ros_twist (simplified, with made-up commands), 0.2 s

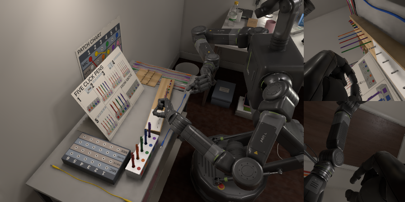R 371 133 1014, 80 56 -22, -49 82 28, 4, tips 15 33 124, 16 61 125, 6 43 75, -10 40 66, -21 39 60. L 535 148 883, 88 -31 -36, 33 94 0, 0, tips 18 -38 107, 20 -52 108, 7 -43 69, -10 -40 61, -22 -40 56. Base. Camera 441 916 1695, 10 -71 -70, -99 -14 0

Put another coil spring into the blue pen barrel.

right_twist: {linear: {x: 0.000, y: 0.000, z: 0.000}, angular: {x: 0.00, y: 0.00, z: 0.00}}
right_gripper: {position: 0.004}
right_thumb: {thumb_x: 0.000, thumb_y: 0.000, thumb_z: 0.000}
right_index: {index_x: 0.000, index_y: 0.000, index_z: 0.000}
right_middle: {middle_x: 0.000, middle_y: 0.000, middle_z: 0.000}
right_ring: {ring_x: 0.000, ring_y: 0.000, ring_z: 0.000}
right_little: {little_x: 0.000, little_y: 0.000, little_z: 0.000}
left_twist: {linear: {x: 0.133, y: 0.140, z: 0.134}, angular: {x: 0.00, y: -0.01, z: 0.64}}
left_gripper: {position: 0.000}
left_thumb: {thumb_x: 0.000, thumb_y: 0.000, thumb_z: 0.000}
left_index: {index_x: 0.000, index_y: 0.000, index_z: 0.000}
left_middle: {middle_x: 0.000, middle_y: 0.000, middle_z: 0.000}
left_ring: {ring_x: 0.000, ring_y: 0.000, ring_z: 0.000}
left_little: {little_x: 0.000, little_y: 0.000, little_z: 0.000}
cmd_vel: {linear: {x: 0.000, y: 0.000}, angular: {z: 0.00}}
